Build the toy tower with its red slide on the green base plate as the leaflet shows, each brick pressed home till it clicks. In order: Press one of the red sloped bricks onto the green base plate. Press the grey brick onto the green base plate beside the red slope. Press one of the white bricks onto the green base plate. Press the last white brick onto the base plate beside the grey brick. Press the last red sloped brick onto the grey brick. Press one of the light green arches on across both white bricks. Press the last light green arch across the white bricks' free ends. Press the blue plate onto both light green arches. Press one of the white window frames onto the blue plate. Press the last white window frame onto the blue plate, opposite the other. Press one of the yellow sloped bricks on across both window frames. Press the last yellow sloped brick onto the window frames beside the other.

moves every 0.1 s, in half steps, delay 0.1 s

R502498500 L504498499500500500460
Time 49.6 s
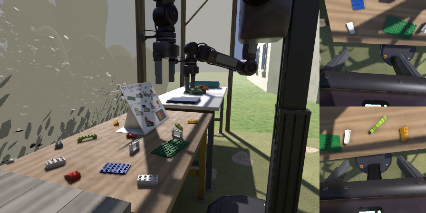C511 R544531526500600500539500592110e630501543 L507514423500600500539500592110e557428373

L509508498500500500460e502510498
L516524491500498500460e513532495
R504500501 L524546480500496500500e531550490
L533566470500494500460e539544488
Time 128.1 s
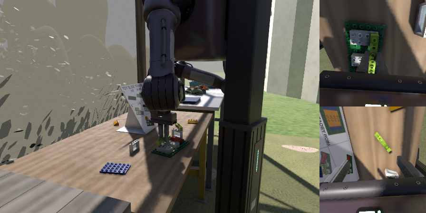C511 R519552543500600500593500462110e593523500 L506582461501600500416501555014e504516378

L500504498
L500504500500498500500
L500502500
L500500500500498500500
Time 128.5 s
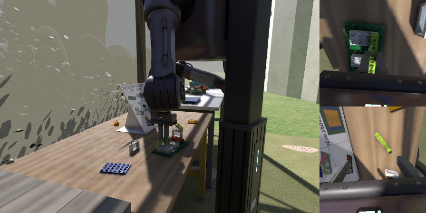C511 R519552543500600500593500462110e593523500 L506583461501600500416500554014e505517378

L502500498500500500500
L507502497500504500500
L505504497
L500506498500500500500
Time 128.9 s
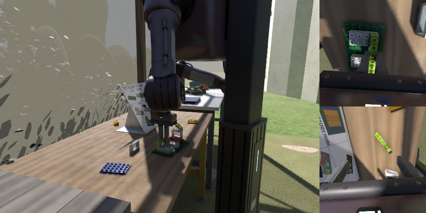C511 R519552543500600500593500462110e593523500 L506583462501600500416500555014e505517378

L500510498500498500500
L500510498
L498508498
hold
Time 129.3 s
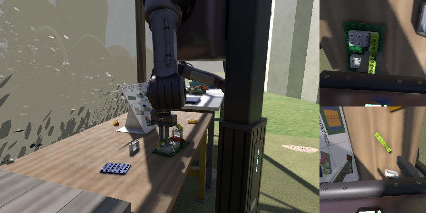C511 R519552543500600500593500462110e593523500 L506584462501600500416501554014e507516378

hold
L498504498
L498502498500500500512
L498500498
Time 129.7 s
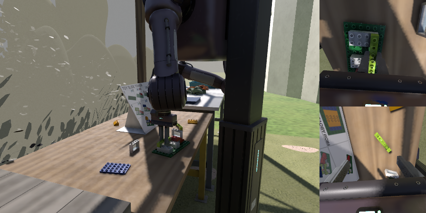C511 R519552543500600500593500462110e593523500 L506584461501600500416501554014e507517378

L500500498
hold
hold
hold
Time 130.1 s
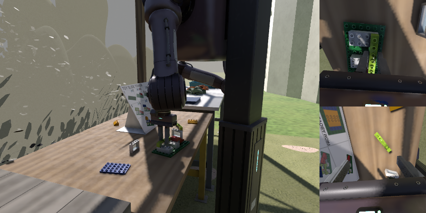C511 R519552543500600500593500462110e593523500 L506584461501600500416501554026e507517378

R502502498500498500460 L500496500
R509516498500488500460 L500476500
R515532495500476500460 L496454499
R524554491500462500500 L475446503
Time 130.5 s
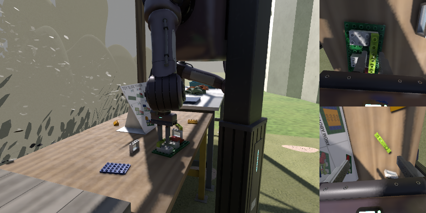C511 R520553543500600500594500466110e593523499 L506582462501600500416500554026e504517378

R531572488500450500500 L451446508
R537580489502448500460 L428448514
R535578491502452500460 L410450518
R526564493500460500468 L402454521
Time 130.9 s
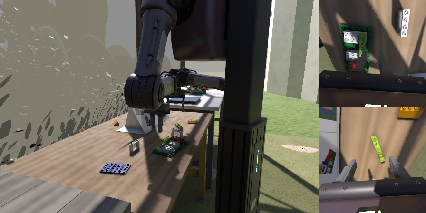C511 R526568541500600500600500500070e597522487 L495570464501600500416500554026e492516380

R517546495500470500500 L400458520
R509528496500482500500 L399458522
R504512499500492500500 L400460520
R502504498 L410464518500500502500
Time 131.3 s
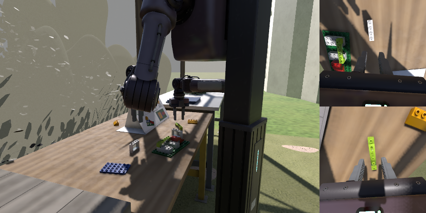C511 R530579540500600500597500524038e598522481 L473560469501600500416501554026e489518387

L423470515
L443476511
L460482508
L476488505e499504516
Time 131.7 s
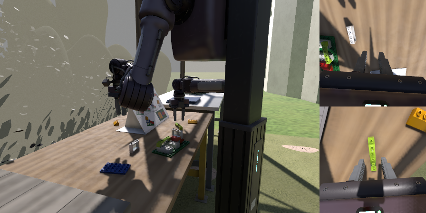C511 R530580540500600500597500525038e598521481 L456553472501600500416501554026e484520395

L487494502e506504509
Le505502505
hold
hold
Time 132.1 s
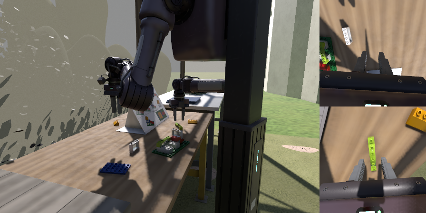C511 R530580540500600500597500524038e598521481 L452552473501600500416500554026e484520398

R500510500
R500524502500500500493
R500530502
R502532500
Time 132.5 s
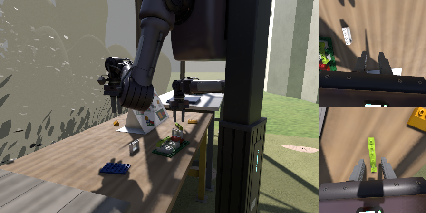C511 R530584541500600500597500524038e597522480 L452552473500600500416500554026e484520398

R502528500
R502522500502500502500
R500514500
R500506498
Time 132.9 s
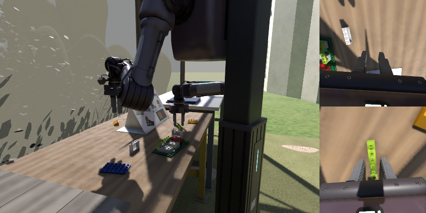C511 R530589541500600500597500525037e596522479 L452552473500600500416500554026e484520398

hold
R502500498
R502500498500500500469
hold
